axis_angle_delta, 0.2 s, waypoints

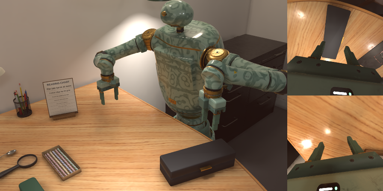R 464 -162 862, 0 0 -100, 100 0 0, 72. L 373 427 973, 1 0 -100, 30 95 0, 60. Base. Camera 1132 997 1584, -54 -70 -47, -78 62 -3

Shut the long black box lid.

done
